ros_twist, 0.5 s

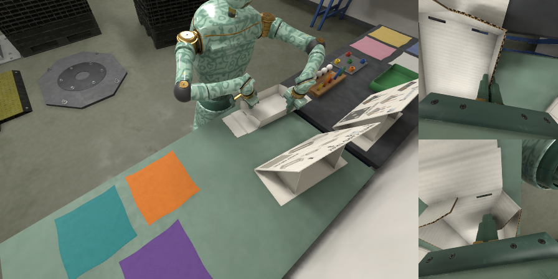R 432 -18 45, -4 38 -93, -100 -9 0, 0. L 546 155 37, -6 -1 -100, 99 9 -6, 2. Base. Camera 1005 -571 818, -51 26 -82, 45 89 0

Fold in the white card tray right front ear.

right_twist: {linear: {x: -0.016, y: 0.008, z: -0.003}, angular: {x: 0.00, y: 0.00, z: 0.00}}
right_gripper: {position: 0.000}
left_twist: {linear: {x: 0.000, y: 0.000, z: 0.000}, angular: {x: 0.00, y: 0.00, z: 0.00}}
left_gripper: {position: 0.000}
cmd_vel: {linear: {x: 0.000, y: 0.000}, angular: {z: 0.000}}
